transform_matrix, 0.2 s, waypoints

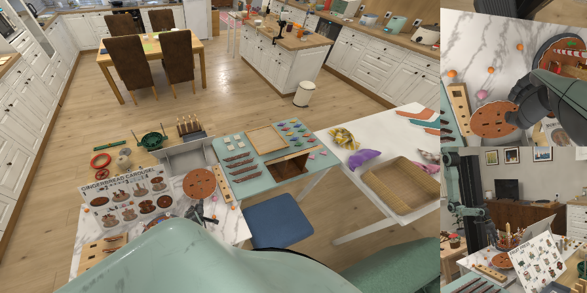R 193 407 135, 62 65 -44, -51 -9 -86, 28, tips 19 32 148, 31 80 150, 8 79 150, -14 49 80. Base. Head 54 50. Camera 76 62 1038, 38 52 -77, 81 -59 0
matrix: 0.597 -0.509 0.620 0.193 -0.753 -0.089 0.652 0.407 -0.277 -0.856 -0.436 0.135; gripper: 0.028; thumb: 0.019 0.032 0.148; index: 0.031 0.080 0.150; middle: 0.008 0.079 0.150; ring: -0.014 0.049 0.080
base: 0.000 0.000 0.000
head: 0.938 0.873

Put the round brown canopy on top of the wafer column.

matrix: 0.760 -0.370 0.535 0.203 -0.635 -0.244 0.733 0.414 -0.141 -0.896 -0.420 0.115; index: 0.031 0.079 0.149; middle: 0.008 0.080 0.150
